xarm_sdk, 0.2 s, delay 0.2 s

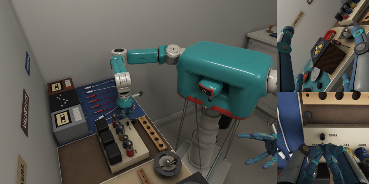R 460 -295 126, 0 0 -100, 94 34 0, 1, tips 0 -6 122, 5 0 123, 0 8 122, -9 0 123. L 376 256 197, 72 -69 -7, -69 -71 -11, 126, tips 0 73 123, 73 0 123, 0 -73 123, -73 0 123. Base. Camera 942 219 783, -61 -53 -59, -63 77 -5
right.set_servo_cartesian([460.3, -294.7, 126.4, -179.9, -0.2, 109.9])
right.set_gripper_position(4)
right.move_thumb(0.0, -6.2, 122.2)
right.move_index(5.2, 0.0, 122.8)
right.move_middle(0.0, 7.8, 122.3)
right.move_ring(-9.0, 0.0, 122.9)
left.set_servo_cartesian([376.3, 256.1, 196.7, -122.0, -82.4, -102.0])
left.set_gripper_position(850)
left.move_thumb(0.0, 72.7, 123.1)
left.move_index(72.8, 0.0, 123.1)
left.move_middle(0.0, -72.8, 123.1)
left.move_ring(-72.8, 0.0, 123.1)
base.move(0.0, 0.0, 0.0)

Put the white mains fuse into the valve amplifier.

right.set_servo_cartesian([459.5, -294.2, 107.7, -181.2, 1.5, 109.8])
right.set_gripper_position(1)
right.move_thumb(0.0, 3.6, 116.1)
right.move_index(-10.5, 0.0, 113.0)
right.move_middle(-1.0, -6.3, 113.3)
right.move_ring(7.6, 0.0, 111.8)
left.set_servo_cartesian([376.2, 256.0, 196.8, -121.7, -82.4, -102.3])
base.move(-0.1, 0.0, 0.0)
